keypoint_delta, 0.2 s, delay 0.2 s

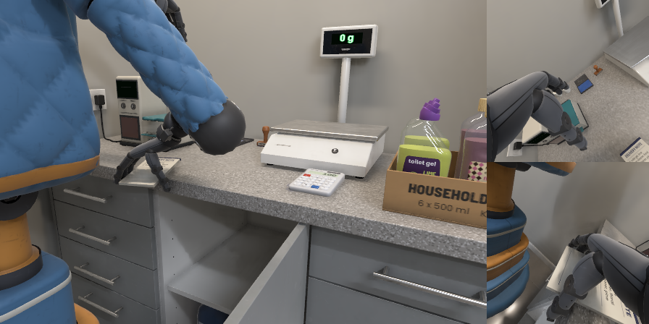R -262 279 837, -9 100 -3, -96 -8 28, 96, tips 17 -23 117, 30 115 118, 6 103 124, -18 110 119. L -219 -107 1035, 0 100 0, -49 0 -87, 96, tips 17 13 122, 29 -106 123, 6 -107 125, -18 -107 121. Camera 1173, 0 25 97, 100 -1 0

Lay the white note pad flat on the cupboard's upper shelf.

R501498500495500502503501499t500522507i499488505m500501500r500500500 L500500500
